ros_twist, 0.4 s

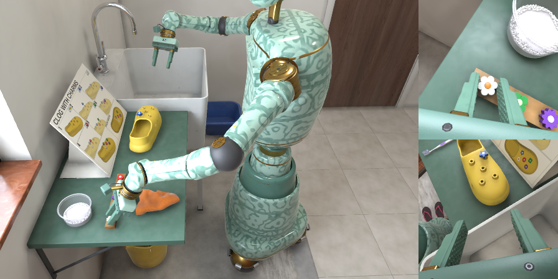R 507 -248 213, 22 63 -74, 95 -32 0, 60. L 618 461 30, 57 17 -81, 31 -95 1, 25. Base. Camera 303 1149 939, -1 -77 -64, -100 1 0

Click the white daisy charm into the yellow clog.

right_twist: {linear: {x: 0.000, y: 0.000, z: 0.000}, angular: {x: 0.00, y: 0.00, z: 0.00}}
right_gripper: {position: 0.060}
left_twist: {linear: {x: -0.003, y: -0.022, z: 0.047}, angular: {x: 0.00, y: 0.00, z: -0.02}}
left_gripper: {position: 0.000}
cmd_vel: {linear: {x: 0.000, y: 0.000}, angular: {z: 0.000}}
